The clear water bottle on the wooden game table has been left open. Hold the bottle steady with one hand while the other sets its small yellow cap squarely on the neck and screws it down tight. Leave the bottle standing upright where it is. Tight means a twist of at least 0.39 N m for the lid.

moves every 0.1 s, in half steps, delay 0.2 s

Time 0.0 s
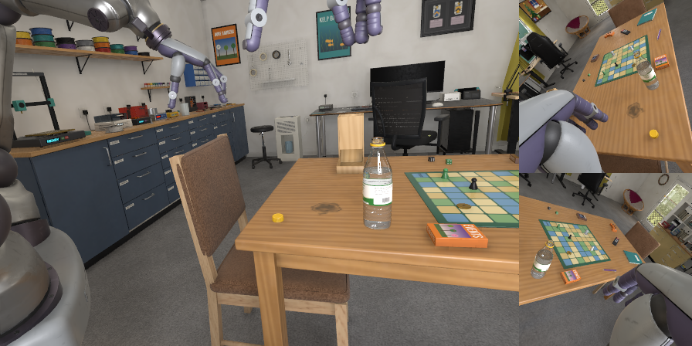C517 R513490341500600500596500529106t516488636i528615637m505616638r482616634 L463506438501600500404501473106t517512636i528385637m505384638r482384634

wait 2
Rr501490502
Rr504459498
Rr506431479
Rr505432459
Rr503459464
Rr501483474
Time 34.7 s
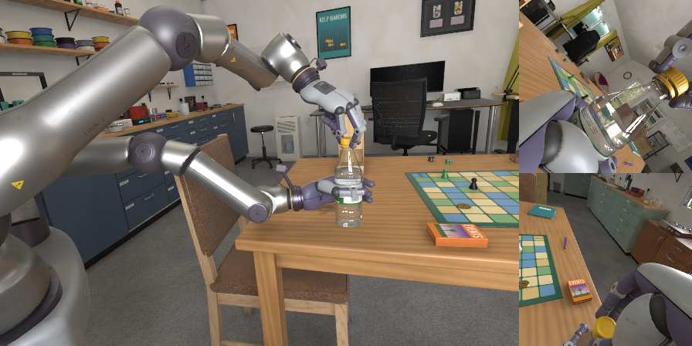C517 R547537420526595514545501410024t517531637i524569638m506572638r489528571 L555564410573494432432500427007t517457633i524427636m505440634r487432632

R498500500498516500500t501511497i500494498m500494498 Li501506499r499502500
R500498500500508500500t500504499i500498499m500498499 Li501506499r499502500
R500496500t500499500i500501500m500501500 Li501506499r499503499
R500496500500496500500i500501500m500501500 Li501506499r499503499
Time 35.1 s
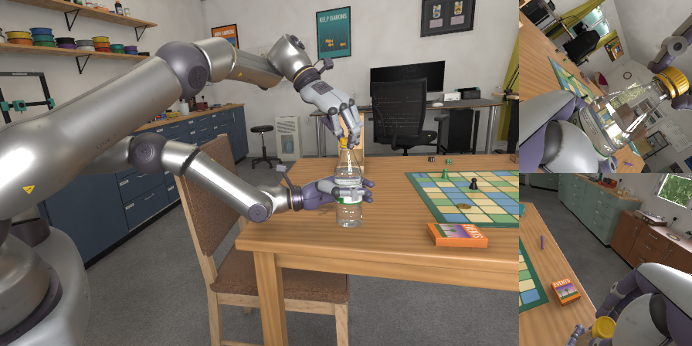C517 R547537420528596510533500405024t516530637i524570638m505573638r489528571 L555564410573494432432500427006t516457633i524429635m506441634r487432632

R500498500500490500500t501498500i500502500m500502500 Li501506499r499503499
R500498498500480500500t500498500i500502500m500502500 Li501506499r499502500
R502500498500470500500t500495500i501506500m500505500r500500502 Lt502482494i501506499r499502500
R502500498500458500500t500492500i501510500m500508500r500501509 Li501506499r499502500
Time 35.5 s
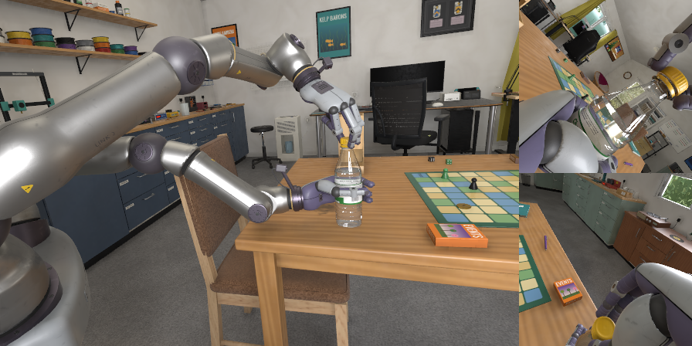C517 R547536420527596512540500408030t517528637i524572638m505575638r489528571 L555564411573494432432500427006t517458633i524428635m505441634r487433632

R502500498500446500500t500494500m500506500r500501510 L500504500i501506499r499502499
R502500496500440500500r500502510 Li501506499r499502499
R502502496500438500500i500501500r500502509 Li501506499r499502499
R502500498502436500500r500501507 Li501506499m500506497r499501500
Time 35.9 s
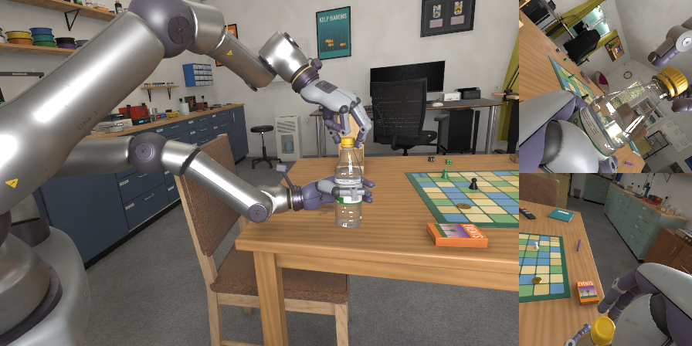C517 R547536420521596520571499430045t517521637i525582638m505582638r489529581 L555564410573494432432500427007t517458634i524428636m506441634r487433631

R502500500502438502500 Li501506499r499501500
R502500498500448500500 Li501507499r499501500
R502500498500462500500 Li501507499r499502500
R502498498502474500500 Li501507499r499502500
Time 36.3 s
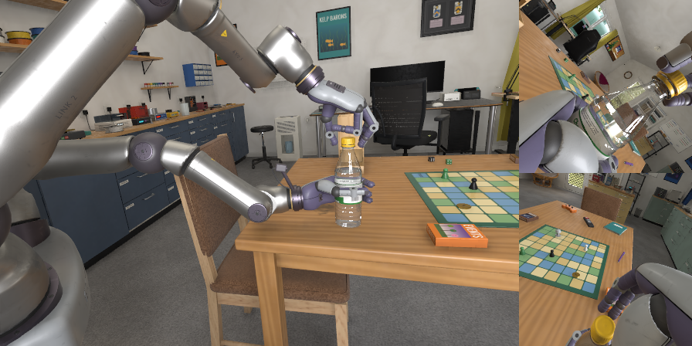C517 R547537420510596527594500467045t517521637i525582638m505582638r489530588 L555564410573494432432500427007t517458634i524428636m505441634r487433632

R504498500502484500500 Li501507499r499502500
R502500500500492500500 Li501507498r499502499
Li501507498r499502499
Li501507499r499502499
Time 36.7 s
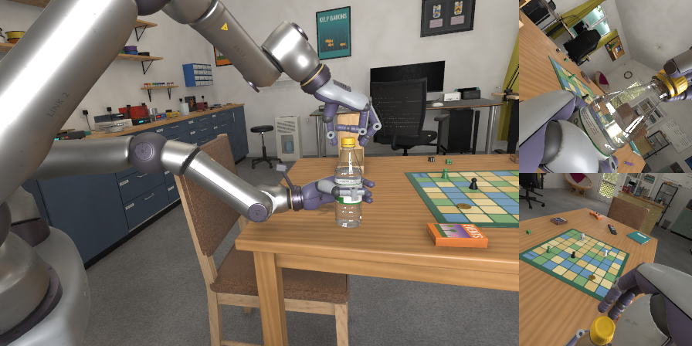C517 R547537420505596528598500481045t517521637i525582638m505582638r489530588 L555564410573494432432500427007t517458634i524428636m505441634r487433632

Li501506499r499501500
Rt500503500i500497500m500497500 Li501506499r499501500
R500500498t500505499m500497499 Li501507499r499501500
Rt501512498i499494499m500493498r500500497 Li501507499r499502500
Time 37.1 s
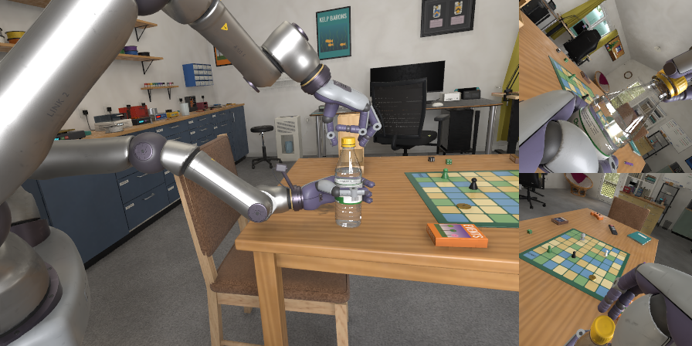C517 R547537420505596529598500481044t517521637i525581638m506582638r489530588 L555564410573494432432500427007t517458634i524428636m506441634r487433632

R500500498t500504500i500496500m500496500r500500501 Li501507499r499502500
Rt500502501i500495500m500496501 Li501507499r499502500
Rt499501501i500496500m500497501 Li501507499r499502499
Rt500503500i500495500m500495500 Li501507498r499502499
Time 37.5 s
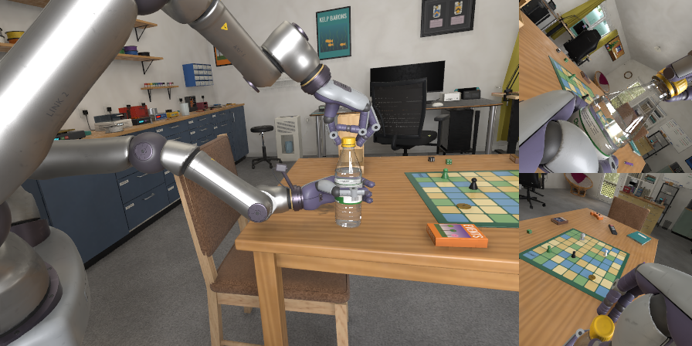C517 R547536419505596529598500481031t517528637i525576638m506576638r489530588 L555564410573494432432500427007t517458634i524428636m505441634r487433632

Rt500505500i500495500m500494500 Li501507498r499502499
Rt500501500i500501500m500495500 Li501507499r499501500
Rt500506499i500497499m500498499r500500499 Li501506499r499501500
Rt501519494i499490497m500492496r500499496 Li501506499r499501500
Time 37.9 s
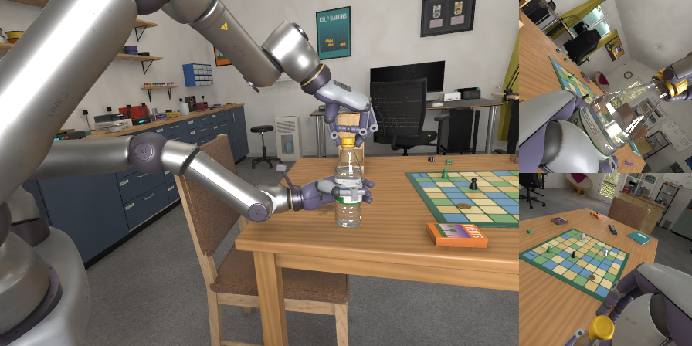C517 R547536419505596529598500481026t517529637i524572638m505571639r489530588 L555564410573494432432500427006t517458634i524428635m506441634r487434632

Rt502526491i499486496m500488494r500498495 Li501507499r499502500
Rr500499495 Li501507499r499502500
R500500500500504500500t502524492i499486496m500488495r500499495 Li501507499r499502499
R500500500500512500500r500499495 Li501507499r499503499
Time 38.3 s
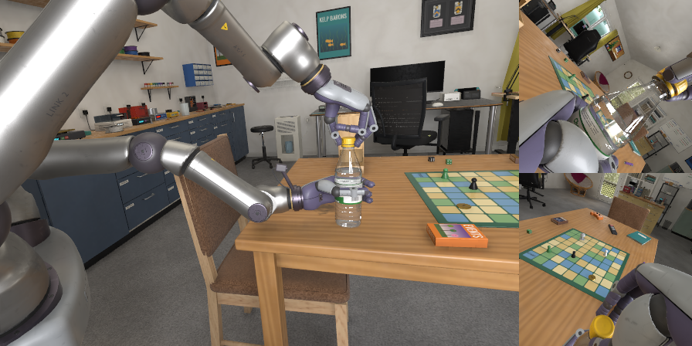C517 R547537419505596529598500481023t517532636i524572638m506571638r489529584 L555564410573494432432500427007t517458634i524428636m505441634r487433632

R498500500500518500500r500499495 Li501507498r499502499
R498500500500524500500t503526491m500487494r500499495 Li501507498r499502500
R498500500500536500500t504529489i499484495m500485493r500499495 Li501507499m500506497r499501500
R498500502500546500500t505532487i499483494m500483492r500499495 Li501506499r499502500
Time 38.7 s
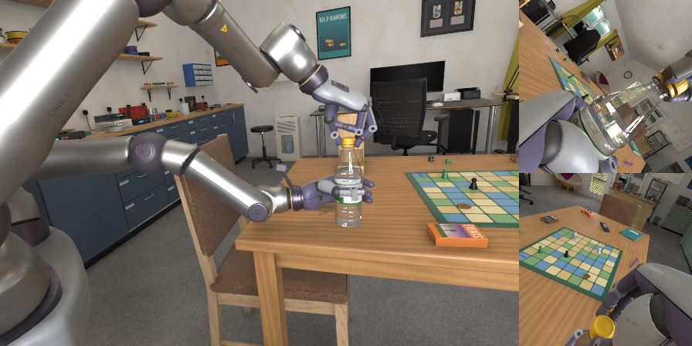C517 R547537419509596528595500469023t515532636i524571638m506571638r489528577 L555564410573494432431500427006t517458634i524429635m505442634r487434632

R498502502500542500500t507534487i499482494m500482492r500500496 Li501506499r499502499
R498502500500532500500m500481491r500501497 Li501507499r499502499
R500500500500522500500t511533487r500501497 Li501506499r499502499
R500502500498516500500 Li501506499r499502500
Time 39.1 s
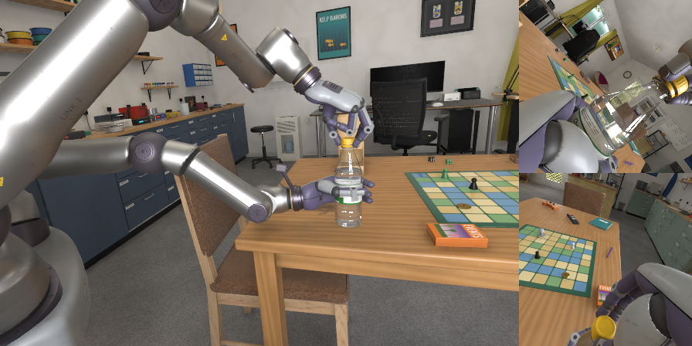C517 R547536419517596525582500443022t511532636i524570638m506572638r489527572 L555564410572495431431500427006t517458634i524428636m505442634r487434632

R500502500498510500500 Li501507499m500506497r499502500
Rt513534487 Li501506499r499502500
Li501506499r499502499
Rt514534487 Li501507498r499502499
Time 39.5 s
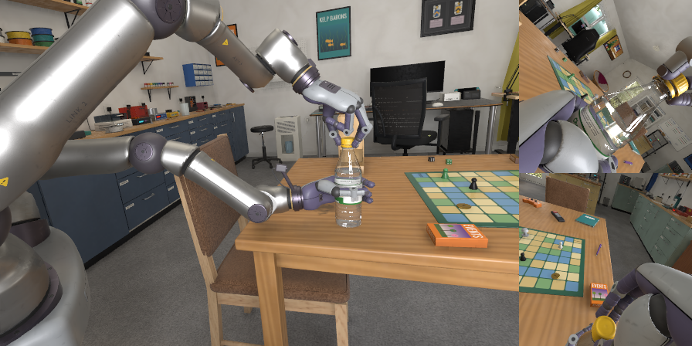C517 R547536420518596523578500437022t511532636i524570638m505572638r489528570 L555564410572494431431500428006t517457634i524428636m506442634r487433632

R500502498500504500500 Li501507498r499502499
R498502498500512500500 Li501506499r499502500
R498502498500524500500t515534486 Li501505499r499501500
R498502500500530500500 Li501505499r499502500
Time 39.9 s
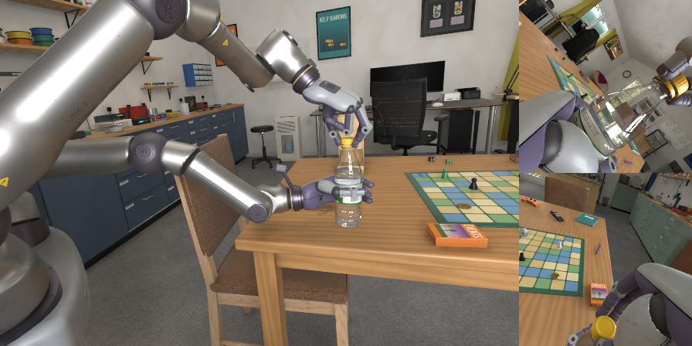C517 R547536419519596522576500435023t512532636i524570638m505572638r489528570 L555564410572495431431500428005t517457634i524429635m505443634r487434632

R498502500500528500500 Li501505499r499502499
R498502500500520500500 Li501505499r499502499
Rt514534486i498480493m500483492 Li501506499r499502500
Li501506499r499501500
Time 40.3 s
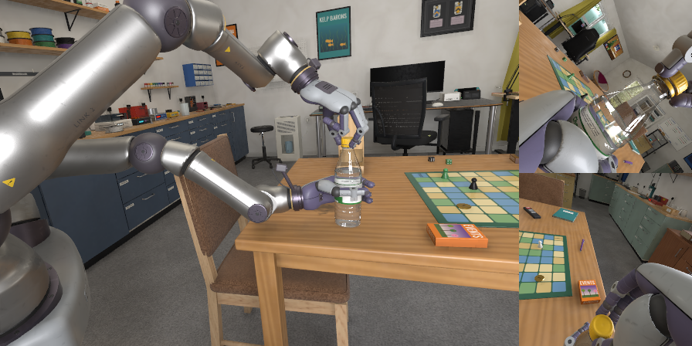C517 R546537419522596519564501423022t513533636i524572638m505570637r489528570 L555564410572495431431500428005t517457634i524429635m506443633r487434631

Li501506499r499501500
Li501506499r499502499
R502500500500510500500 Li501506499r499502500
R504500502500518500500t515534486 Li501506499r499502500
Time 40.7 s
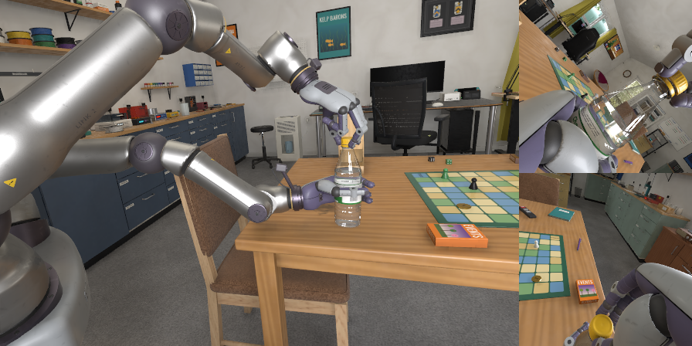C517 R546537419522596519563500423022t513532636i524572638m505570637r489528570 L555564410572495431431500428004t517457634i524429635m505443633r487434632

R502502502500522500500 Li501506499r499501500
R500502500500522500500 Lt501483494i501506499m500504498r499502499
R500502500498514500500 Li501506499r499502499
Rt517534485 Li501506498r499502500
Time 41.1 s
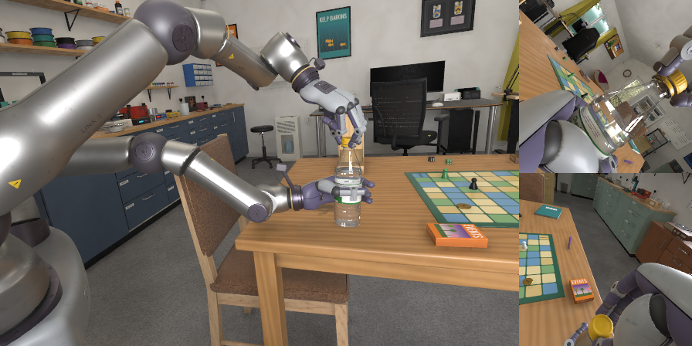C517 R547536419524596516553501415022t513532636i524572638m505570637r489528570 L555564410572495431430500428004t518457633i524429635m505444633r487435632

L500504502i501506498r499501500
Li501506499r499501500
R500500500502504500500t511534486 Li501505499r499502499
R500500500502512500500 Li501505499r499502499
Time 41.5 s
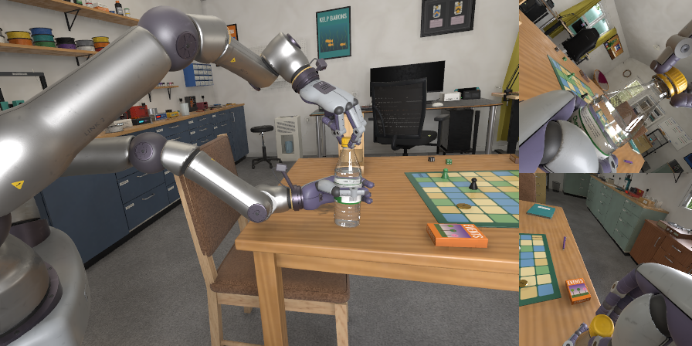C517 R547537419525596515552500414022t518532636i524571638m506570637r489528570 L555564410572495431431500428003t518457633i524430635m505444633r487435632

R500500500500520500500 Li501506499r499502500
R500500500500516500500 Li501505499r499501500
Li501505500r499501500
Li501505500r499502500
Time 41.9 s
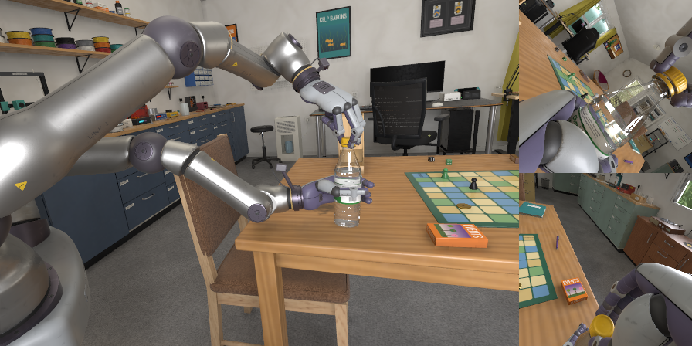C517 R547537420526596513544500410022t518532636i524571638m506570637r489528570 L555564410572495431431500428003t518456633i524430635m506444633r487435632

Li501505499m500502499r499502500
Li501506498r499502500
R502500500500492500500 Li501507498r499502499
R502500498500478500500 Li501505499r499502499
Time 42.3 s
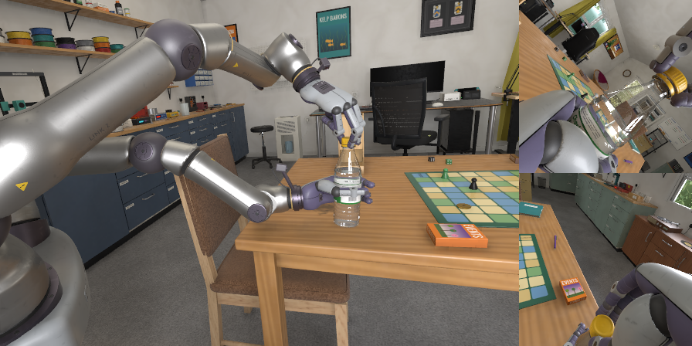C517 R547537419526596513544500410022t518532636i524571638m505570637r489528570 L555564410572495431430500428003t518456633i524430635m506445633r487435632

R500500496500474498500 Li501505500r499502499
R500500498500472498500 Li501505500r499501500
R502500500500470500500t507534486m500485493 Lt500484494i501506499r499501500
R502500498502472502500 Lt500487496i501505499r499501500
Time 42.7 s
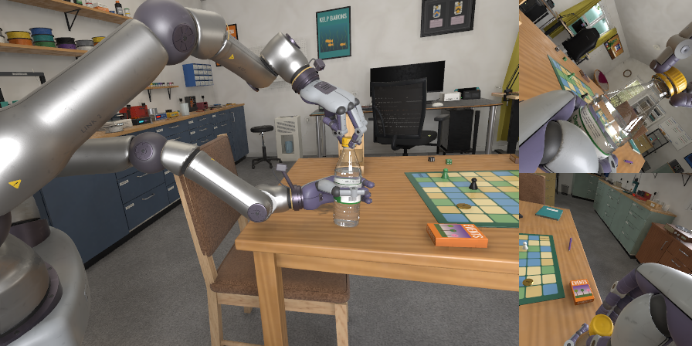C517 R547537419524596517561499421022t522532637i524571638m506568637r489528570 L555564410572495431431500428003t518456633i524429635m505445633r487436631

R500500500502484500500t503534486m500487494 Lt500495499i500502500m500501500
R500498500502494500500 Lt500501500i500499500m500499500r500499500
Rt500534486m500488495 Li500499500
Lt499500499i500499500m500498500r500498500
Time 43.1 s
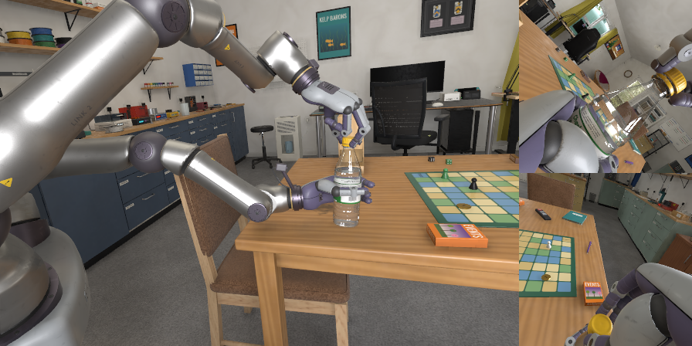C517 R547537419520596521572500430021t524531637i524571638m505567636r489528570 L555564411572495431431499427007t518459634i524427636m505444633r487436631

Lt499499499i500499500m500497500r500497500
Rt499534487 Lt499504500i500495501m500492501r499494500
Lt498514502i501485502m500481503r499488501
R500500502500500500500 Lt498525502i502476502m500476504r498481502
